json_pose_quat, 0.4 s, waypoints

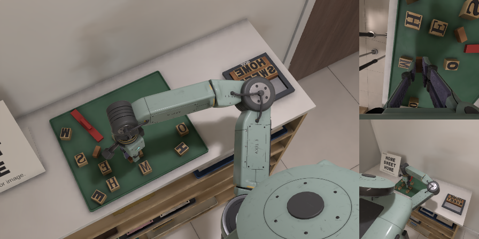R 610 103 72, 0 0 -100, 100 9 0, 14. Base. Camera 147 267 1226, 36 -27 -89, -61 -79 -1
{"arm": {"position": [0.610, 0.103, 0.072], "rotation": [0.000, -0.674, -0.739, 0.001], "gripper": 0.014}, "base": [0.000, 0.000, 0.000]}

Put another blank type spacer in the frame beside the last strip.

{"arm": {"position": [0.590, -0.038, 0.083], "rotation": [0.001, -0.820, -0.572, 0.000], "gripper": 0.000}}
